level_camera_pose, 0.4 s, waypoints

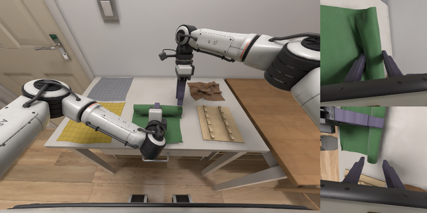R 93 363 373, 0 97 -26, 3 26 97, 54. L -16 421 354, 2 45 89, 4 -89 45, 50. Base. Head 0 48. Camera 1262, 0 74 67, 100 0 0
R523591343500597474503526597054 L496605338502545589504411545050 B500500500 E500500

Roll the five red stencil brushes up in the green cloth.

R511592344500594466504533594054 L496605338502545589504411545047
